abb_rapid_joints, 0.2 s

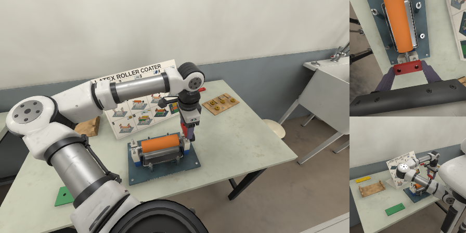R joints -40 103 77 126 72 92 3, 577 -158 157, -1 0 -100, 100 0 -1, 67. Torso joints 606. Base. Head -15 45. Camera 248 -22 580, 68 -19 -71, -27 -96 0
MoveAbsJ [-40.4,102.6,77.2,126.0,71.9,92.5,2.6], vmax, fine, tool0;
g_MoveTo 67.4;
Set_torso [605.9];
Set_base [0.0,0.0,0.0];
Set_head [-15.4,45.2];

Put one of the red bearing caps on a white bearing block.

MoveAbsJ [-40.5,102.3,77.7,126.2,72.7,92.1,2.7], vmax, fine, tool0;
g_MoveTo 55.1;
